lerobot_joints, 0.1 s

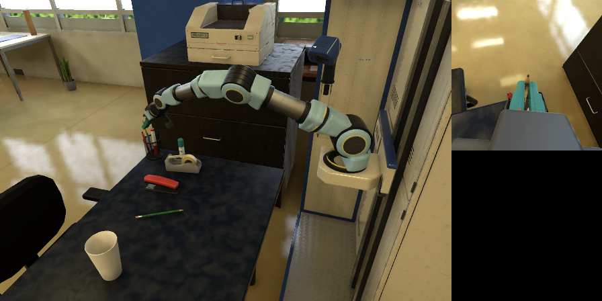R joints 76 60 -32 61 23 22 8, 93 -984 157, -24 -66 -71, -94 33 2, 6. Torso joints 593. Camera 1123 -205 783, -79 -30 -53, -34 94 -4
{"j1.pos": 76.2, "j2.pos": 60.3, "j3.pos": -31.6, "j4.pos": 60.6, "j5.pos": 22.6, "j6.pos": 22.1, "j7.pos": 8.2, "grip.pos": 7, "t1.pos": 592.9}

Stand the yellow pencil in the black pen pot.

{"j1.pos": 76.3, "j2.pos": 60.4, "j3.pos": -31.6, "j4.pos": 60.4, "j5.pos": 22.5, "j6.pos": 22.2, "j7.pos": 8.2, "grip.pos": 24, "t1.pos": 592.9}
